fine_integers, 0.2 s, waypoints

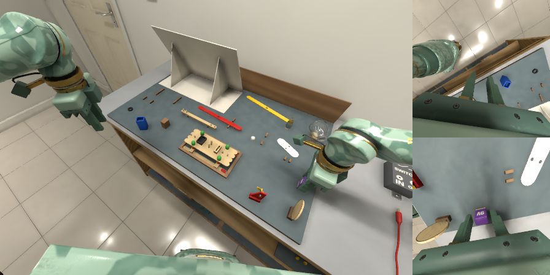R 361 -279 51, 0 -1 -100, 87 -50 0, 40. L 427 338 187, 0 0 -100, 96 26 0, 25. Base. Camera 143 7 513, 62 6 -78, 9 -100 0
36142,-27882,5100,27154,15672,-21,3985,42693,33795,18669,-19061,-24935,-55,2451,0,0,0

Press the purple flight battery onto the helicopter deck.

36160,-27893,4907,27146,15675,16,3985,42701,33816,18653,-19060,-24935,-51,2451,1,1,0
